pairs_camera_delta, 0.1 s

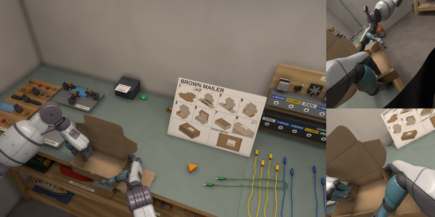R -202 265 1132, -78 6 62, 53 -46 71, 119, tips 21 -27 144, 30 145 145, 6 144 146. L -372 218 1177, -6 69 72, -93 -30 21, 6, tips 22 -40 152, 24 -78 154, 8 -55 88. Base. Camera 1009, 3 -74 -68

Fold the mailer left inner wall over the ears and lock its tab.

R: position x=+1 y=+1 z=+2 rotation rx=+0.3 ry=-0.1 rz=-0.1 thumb thumb_x=-3 thumb_y=+0 thumb_z=-1 index index_x=+0 index_y=-2 index_z=+1 middle middle_x=-1 middle_y=-1 middle_z=+0 | L: position x=-1 y=-2 z=-1 rotation rx=-1.3 ry=+2.2 rz=-2.4 grip=-6 thumb thumb_x=+0 thumb_y=-11 thumb_z=-3 index index_x=+1 index_y=+9 index_z=-3 middle middle_x=+0 middle_y=+1 middle_z=-2 | base forward=+0 left=+0 turn_left=+0.0
